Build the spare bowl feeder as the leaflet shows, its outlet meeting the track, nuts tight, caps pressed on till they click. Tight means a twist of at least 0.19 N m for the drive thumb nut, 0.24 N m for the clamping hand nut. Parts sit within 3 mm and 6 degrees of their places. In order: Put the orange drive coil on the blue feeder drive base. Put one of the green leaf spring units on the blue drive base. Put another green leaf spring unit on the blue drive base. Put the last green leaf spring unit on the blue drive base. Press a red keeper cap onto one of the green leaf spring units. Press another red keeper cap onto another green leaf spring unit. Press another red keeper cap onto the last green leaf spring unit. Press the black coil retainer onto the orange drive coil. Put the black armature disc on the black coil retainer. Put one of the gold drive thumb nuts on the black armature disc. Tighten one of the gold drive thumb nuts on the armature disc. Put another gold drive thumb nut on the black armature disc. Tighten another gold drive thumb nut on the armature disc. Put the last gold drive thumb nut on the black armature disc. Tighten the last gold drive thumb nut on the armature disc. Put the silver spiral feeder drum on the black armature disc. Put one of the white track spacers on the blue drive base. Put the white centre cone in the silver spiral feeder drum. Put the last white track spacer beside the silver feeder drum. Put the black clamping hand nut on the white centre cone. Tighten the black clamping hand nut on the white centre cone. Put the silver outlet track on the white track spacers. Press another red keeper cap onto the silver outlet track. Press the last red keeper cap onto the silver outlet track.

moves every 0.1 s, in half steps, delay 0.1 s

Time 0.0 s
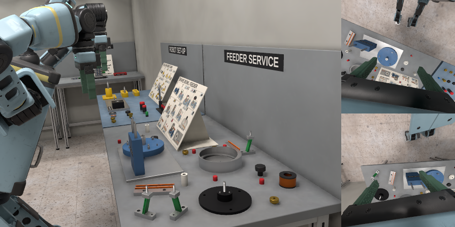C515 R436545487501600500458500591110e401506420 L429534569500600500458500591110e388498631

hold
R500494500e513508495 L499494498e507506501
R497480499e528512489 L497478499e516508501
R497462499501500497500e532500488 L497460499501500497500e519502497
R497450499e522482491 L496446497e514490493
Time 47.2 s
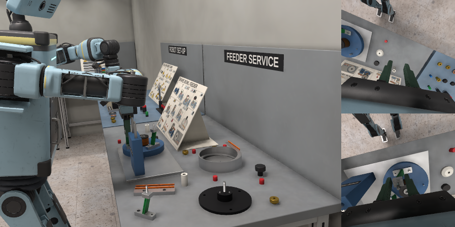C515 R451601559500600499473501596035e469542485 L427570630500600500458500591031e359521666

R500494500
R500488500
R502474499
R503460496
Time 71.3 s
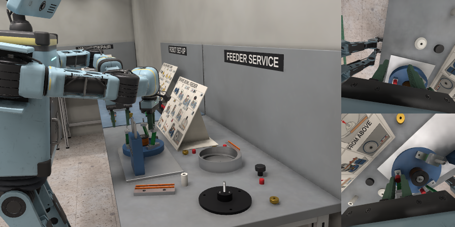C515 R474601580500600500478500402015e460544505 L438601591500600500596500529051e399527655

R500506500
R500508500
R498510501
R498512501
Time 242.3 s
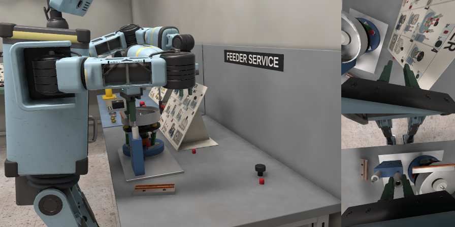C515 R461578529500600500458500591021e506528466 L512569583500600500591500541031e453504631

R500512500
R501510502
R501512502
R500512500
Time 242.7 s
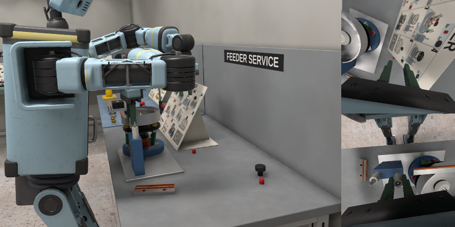C515 R462580529500600500458500591021e506529466 L512569583500600500591500541031e453504631

R500512500
R500512500
R501512502
R501510502
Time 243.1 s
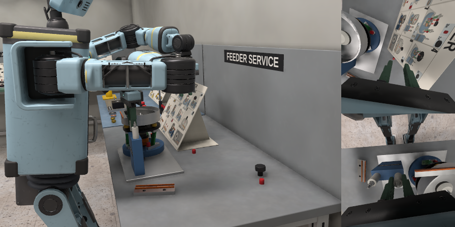C515 R462583529500600500458500591021e505531466 L512569583500600500591500541031e453504631

R501510502
R500510500
R500508500
R500506500
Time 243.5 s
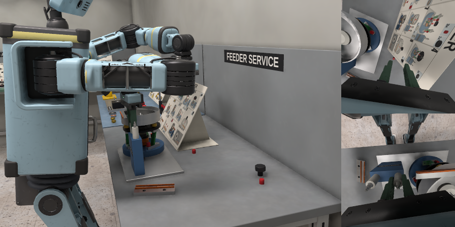C515 R462585529500600500458500591021e505533466 L512569583500600500591500541031e453504631

hold
hold
R501502502500500500512
R501500502 L500500500
R500498500
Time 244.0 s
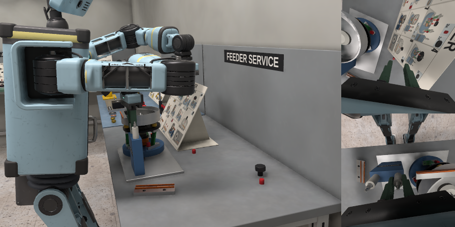C515 R462585530500600500458500591028e505533466 L512569583500600500591500541031e453504631

hold
R500494500
R500488500
R500476500e502478499
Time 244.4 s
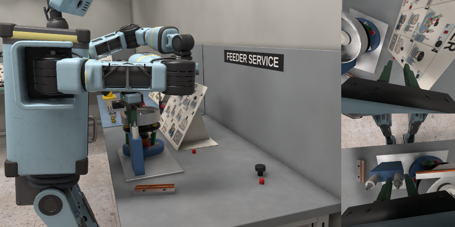C515 R462585530500600500458500591033e505532466 L512569583500600500591500541031e453504631

R502462499
R512454498500502500500
R528458494498504501500
R552474486499508503500
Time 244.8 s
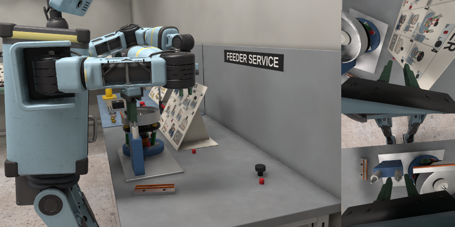C515 R463577529501600500459500591033e506527466 L512569583500600500591500541031e453504631

R576494480500510500517
R593516475500512500500
R601530473500514500500
R608536472500514500500
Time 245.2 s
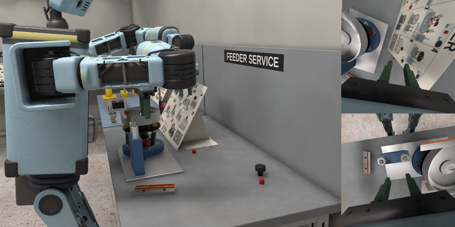C515 R477575526500600500465500594048e505526454 L512569583500600500591500541031e453504631

R608538472499514498500
R608540472499514498500
R608540472499514498500
R608538472499516498500
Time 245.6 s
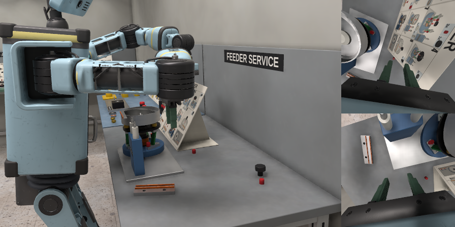C515 R501583520499600500475500597050e503531444 L512569583500600500591500541031e453504631

R606538473501516497500e496508488
R607540475502514499500e499508498
R609538474500514500500
R607538475499514498500
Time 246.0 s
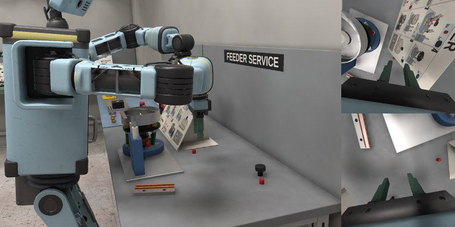C515 R524591515499600500486500599050e503533441 L512569583500600500591500541031e453504631

R607538475501514497500
R605540476499514498500
R604540474499514498500
R595536479501512497500
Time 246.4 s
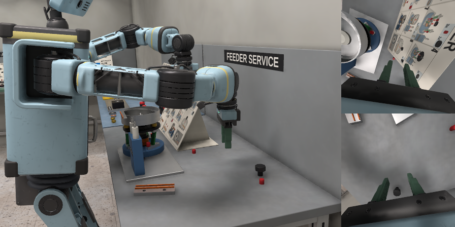C515 R547599509499600500497500600050e503537447 L512569583500600500591500541031e453504631

R585532482501512497500
R574530486499510498500
R560528489500508500500
R540524495
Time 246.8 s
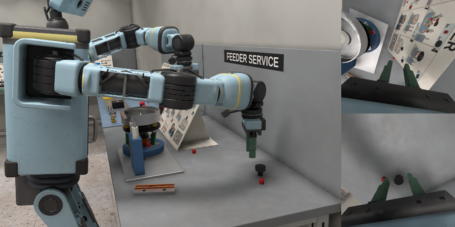C515 R566606504499600500506500600050e504540460 L512569583500600500591500541031e453504631

R520514499501502497500
R508506502
hold
hold
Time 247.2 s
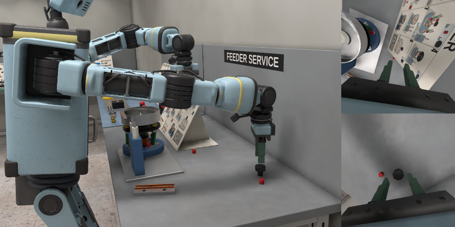C515 R572610503500600500508500600050e504542469 L512569583500600500591500541031e453504631

hold
hold
hold
R502506499
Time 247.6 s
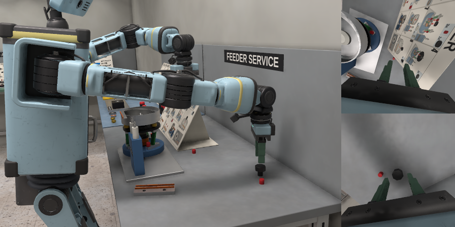C515 R572610504500600500508500600050e504542469 L512569583500600500591500541031e453504631

R502514499
R502528499498498501500
R502538499
R500540500
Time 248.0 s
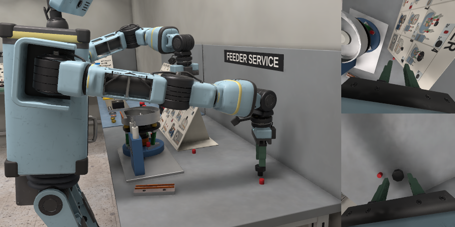C515 R572614503500600500507500600050e503543473 L512569583500600500591500541031e453504631

R500534500e485516553
R500522500e487510543
R499514498e494506510
R499506498e501502488
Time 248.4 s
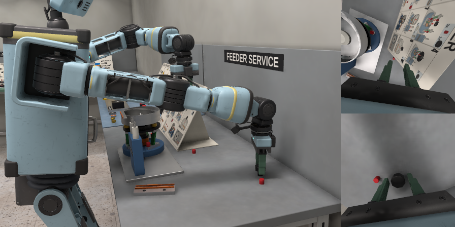C515 R572620503500600500507500600050e500547483 L512569583500600500591500541031e453504631

Re502500490
hold
R500500500500500500460
R500500500500500500460e499500498
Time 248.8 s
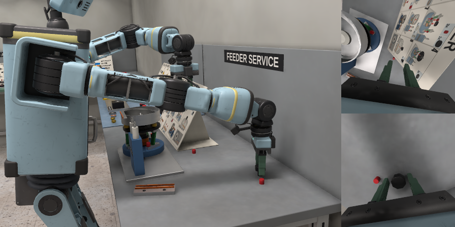C515 R572621503500600500507500600048e500547482 L512569583500600500591500541031e453504631

R500500500500500500460e498500501
Re498500501
hold
hold
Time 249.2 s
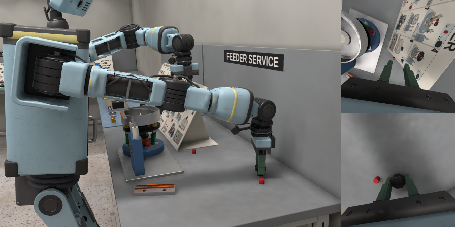C515 R572621503500600500507500600034e500547482 L512569583500600500591500541031e453504631

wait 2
R501496502
R501490502
R497482506500496500500
R489476508500494500500
R482474509502494499500
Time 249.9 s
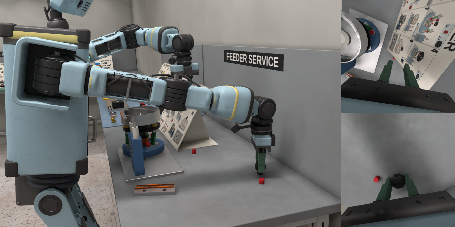C515 R572619504500600499506501600034e502546478 L512569583500600500591500541031e453504631

R473468517502490499500
R458462527501484502500
R445456534501480502500
R430452544500474500500
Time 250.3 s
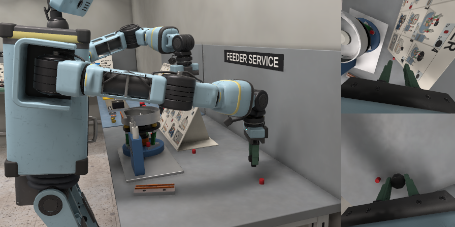C515 R566612507500600500498500600034e504542463 L512569583500600500591500541031e453504631

R416446551500468500500
R410444557501464502500
R410444557501464502500
R408446558499464503500
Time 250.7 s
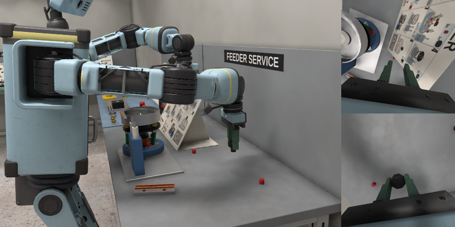C515 R549601517501600500476500597034e505536454 L512569583500600500591500541031e453504631

R408444558499466503500
R409444559501466502500
R409444559501464502500
R408444558501464502500
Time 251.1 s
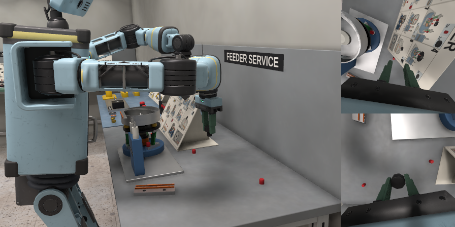C515 R529590529501600500453501588034e505530456 L512569583500600500591500541031e453504631

R410444557501466502500
R408444558501466502500
R408446558500464500500
R410448557500464500500
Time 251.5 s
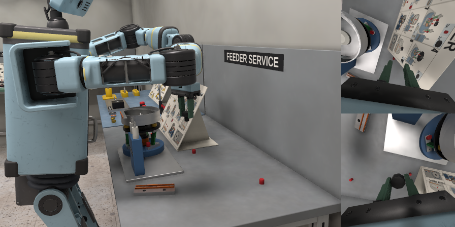C515 R509578541500600500431500573034e506525464 L512569583500600500591500541031e453504631

R408452558501464502500
R405462560501464502500
R403472560500464500500
R402486559500464500500
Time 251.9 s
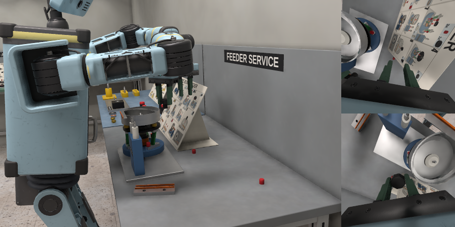C515 R489568553500600500414500552034e504519478 L512569583500600500591500541031e453504631

R407496556501464502500
R423504547501470502500
R445508534501480502500
R469510519500488500500
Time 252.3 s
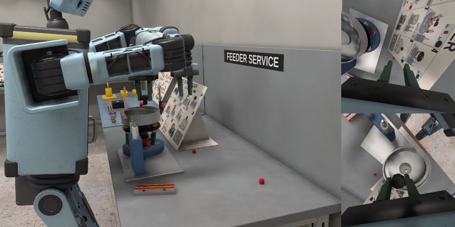C515 R469567564500600500404500528034e499518494 L512569583500600500591500541031e453504631

R488506507
R496502502
hold
hold
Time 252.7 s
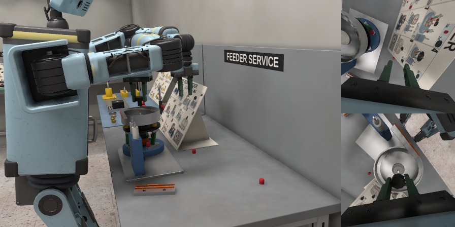C515 R465568567500600500403501523034e498519497 L512569583500600500591500541031e453504631

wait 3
R500502500
R500506500
R500508500
R500510500
R500510500
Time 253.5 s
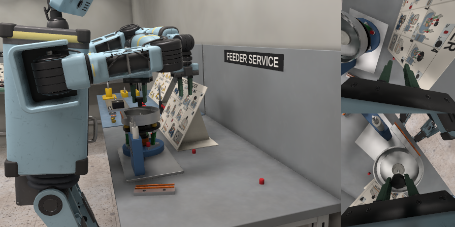C515 R465569567500600500403501523034e498520497 L512569583500600500591500541031e453504631

R499510498
R499510498
R500512500
R500512500
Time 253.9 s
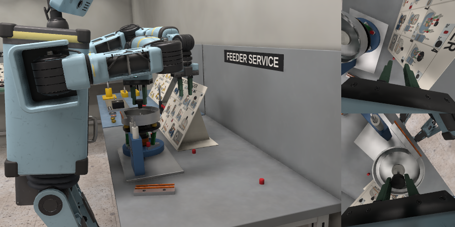C515 R465571566501600500403501523034e498521497 L512569583500600500591500541031e453504631

R499510498
R499510498
R500510500
R500510500
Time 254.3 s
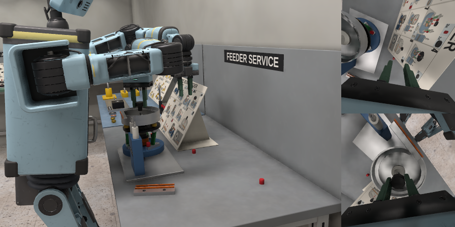C515 R465574566500600500403500523034e498522497 L512569583500600500591500541031e453504631

R498510501
R498510501
R500510500
R500510500501500502500
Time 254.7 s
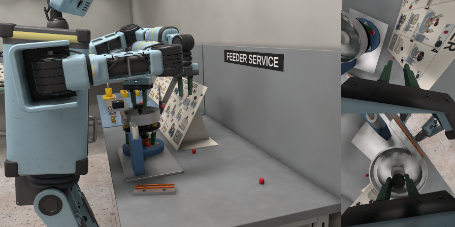C515 R465576566501600500403501523034e498523497 L512569583500600500591500541031e453504631

R500510500
R500508500
R500506500
hold
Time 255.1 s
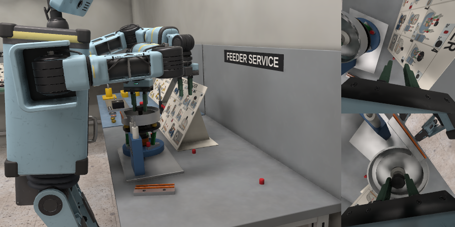C515 R465578566500600500403500523035e498525497 L512569583500600500591500541031e453504631

hold
R500504500500546500500
R500504500497592499500
R502504499497610499500
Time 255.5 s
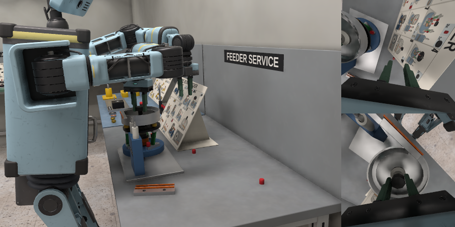C515 R465578566500600500410500544034e498525497 L512569583500600500591500541031e453504631

R502504499497612499500
R502502499497614499500
R502502499497616499500
R502502499496614497500
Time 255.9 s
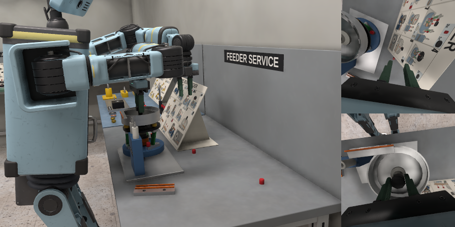C515 R465578566499600500472499596034e498524497 L512569583500600500591500541031e453504631

R502502499495612498500
R502502499496614500500
R502502499496614500500
R502502499496612500500
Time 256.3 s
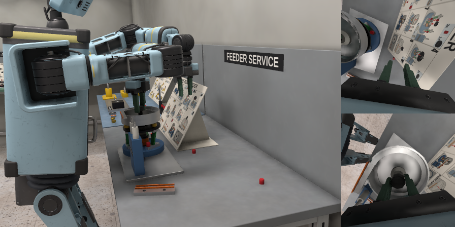C515 R465578567500600501553499585034e498524497 L512569583500600500591500541031e453504631

R502502499496612500500e497490504
R502502499496612500500
R502502499496612502500
R502502499498612501500
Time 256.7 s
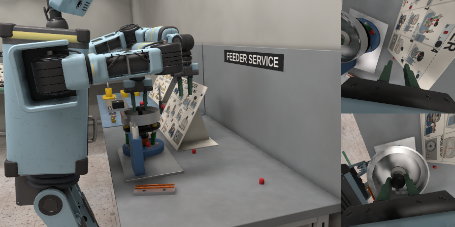C515 R465578566501600499598499518034e498522497 L512569583500600500591500541031e453504631

R502500499498614501500
R500500500498614501500
R500500500498612501500
R500500500498612501500
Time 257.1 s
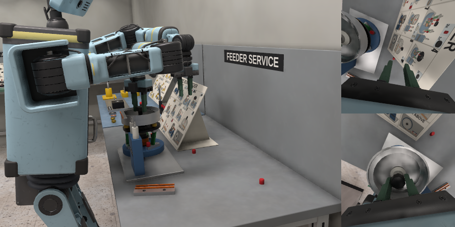C515 R465578566500600499580500439034e498521497 L512569583500600500591500541031e453504631

R500500500497614499500
R500500500497612499500
R500500500497612499500
R500500500497612499500
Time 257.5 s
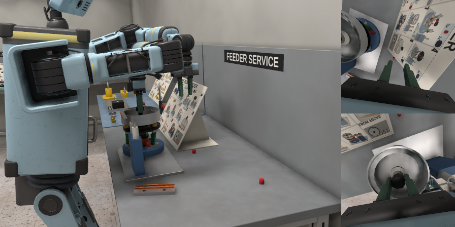C515 R465578566499600500509500400034e498520497 L512569583500600500591500541031e453504631

R500500500496598500510
R500500500496522500500
R500500500498436501500
R500500500500396500500
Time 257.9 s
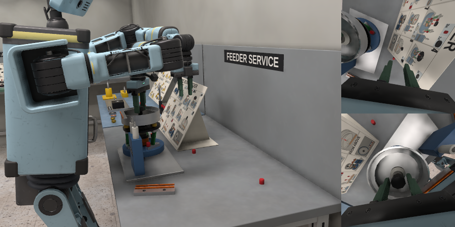C515 R465578567499600499471499404044e498519497 L512569583500600500591500541031e453504631

R502500499502388499500
R500500500503386501500
R499500498501388502500
R500500500501388502500
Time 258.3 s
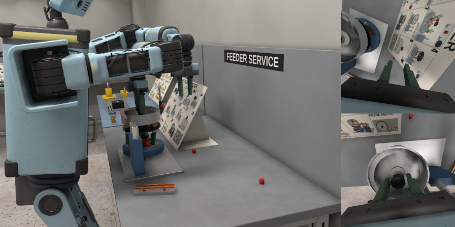C515 R465578566500600499551500414044e498521497 L512569583500600500591500541031e453504631

R500500500503388501500
R500500500503388501500
R500500500502388499500
R500500500502388499500
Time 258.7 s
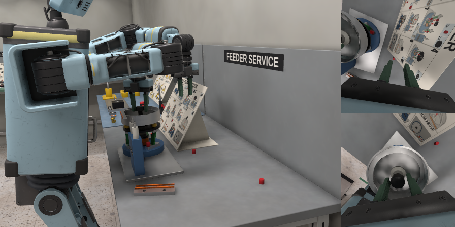C515 R465578566500600499598500480044e498522497 L512569583500600500591500541031e453504631

R500500500501386502500
R500500500501388502500
R500500500503388501500
R500500500503388501500
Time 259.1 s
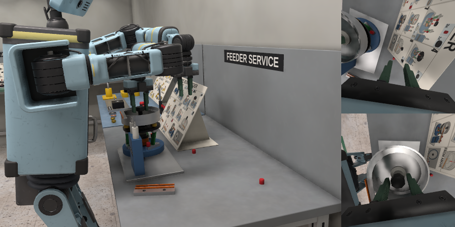C515 R465578566500600499581500559044e498523497 L512569583500600500591500541031e453504631

R500500500500388500500
R500500500500388500500
R500500500501386502500
R500500500501388502500
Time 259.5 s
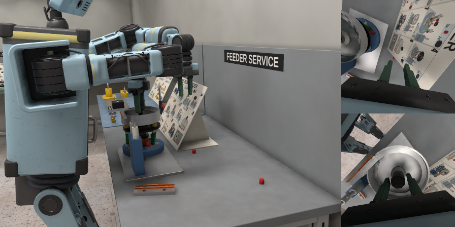C515 R465578566500600499510501599044e498523497 L512569583500600500591500541031e453504631

R500500500503388501500
R500500500503388501500
R500500500503388501500
R500500500500388500500
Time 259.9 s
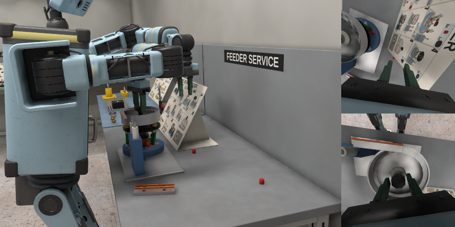C515 R465578566500600500433500574044e498524497 L512569583500600500591500541031e453504631

R500500500500388500500
R500500500503386501500
R500500500503402501460
R500500500500480500460
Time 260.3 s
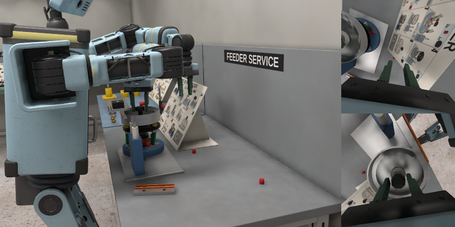C515 R465578566499600500400499502044e498525497 L512569583500600500591500541031e453504631

R500500500497564499460
R501500502497606499500
R501500502499612498500
R501500502499612498500
